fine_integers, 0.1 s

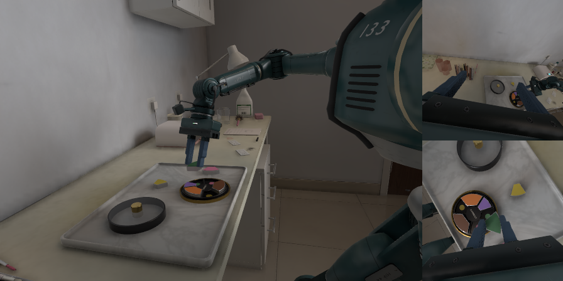R 485 -157 76, 13 34 -93, 94 -34 0, 31. L 381 234 423, 83 -29 -47, -29 -95 8, 110. Base. Camera 242 510 332, 26 -93 -27, -96 -26 -6
48491,-15737,7645,-23678,-16644,-4518,3146,38137,23380,42252,25069,-3134,14772,11000,0,0,0

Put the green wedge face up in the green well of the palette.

47789,-14548,7342,-25288,-14528,-4951,2174,38130,23387,42269,25068,-3135,14776,11000,-8,2,-1
